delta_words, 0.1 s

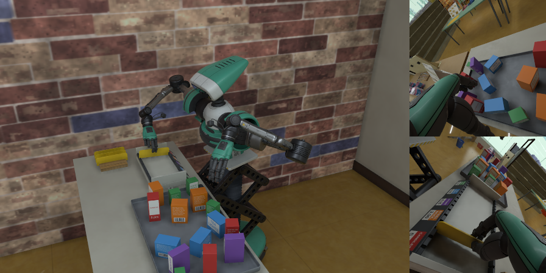R -294 1015 1885, 3 100 -8, 31 -9 -95, 0, tips 15 40 123, 24 53 126, 7 55 124, -10 43 56, -22 42 51. L 53 828 1346, 1 100 -1, 51 0 86, 96, tips 15 12 123, 21 -106 124, 4 -106 125, -13 -107 122, -28 -104 102. Base. Camera 1914, 0 44 90, 100 0 0

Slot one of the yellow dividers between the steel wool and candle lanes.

R right 3 up 4 away 2 tipright 1 open 1t500508498i499496499m499496499r500500500l501499501
